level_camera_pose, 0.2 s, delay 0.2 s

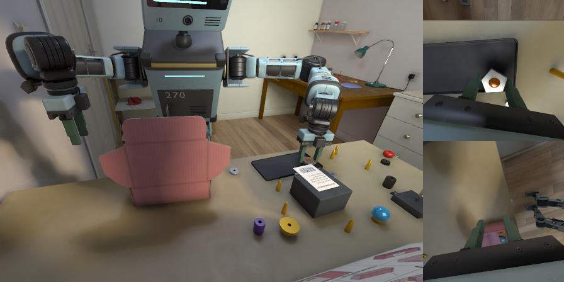R -355 266 487, 1 100 0, -16 0 99, 40. L 387 445 656, -1 100 -1, 100 1 4, 50. Base. Camera 476, 1 49 87, 100 -2 0
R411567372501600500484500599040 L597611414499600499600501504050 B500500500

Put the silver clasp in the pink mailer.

L589595412499600499600501494040
